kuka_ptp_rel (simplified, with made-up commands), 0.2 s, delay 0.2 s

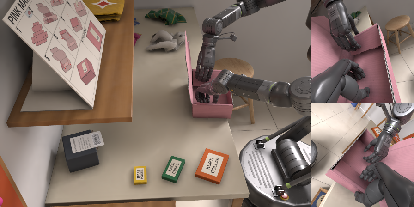R joints 52 32 -62 88 68 -65 -39, 489 -104 858, 13 -17 -98, 18 97 -15, 39, tips 16 23 123, 21 75 125, 4 78 125, -12 81 122, -27 83 109. L joints 64 28 -88 76 89 -41 -33, 497 47 817, 1 0 -100, -31 95 0, 29, tips 16 -23 124, 21 -66 125, 4 -67 125, -13 -70 122, -27 -71 109. Torso joints 352. Base. Camera 784 1086 1750, -4 -75 -66, -100 7 -2

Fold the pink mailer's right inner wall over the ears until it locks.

R: PTP_REL {A1 -1.84, A2 1.15, A3 0.29, A4 1.15, A5 -1.44, A6 3.23, A7 -0.48}
R: GRIP(36.8)
R: SET_thumb({thumb_x 0.3, thumb_y 3.1, thumb_z -0.6})
R: SET_index({index_x -0.2, index_y -1.4, index_z -0.1})
R: SET_middle({middle_x 0.0, middle_y -1.0, middle_z 0.0})
R: SET_ring({ring_x 0.0, ring_y -1.2, ring_z 0.0})
R: SET_little({little_x 0.0, little_y -1.0, little_z 0.0})
L: GRIP(13.5)
L: SET_thumb({thumb_x 0.9, thumb_y -6.4, thumb_z -1.2})
L: SET_index({index_x -0.1, index_y 2.8, index_z -0.4})
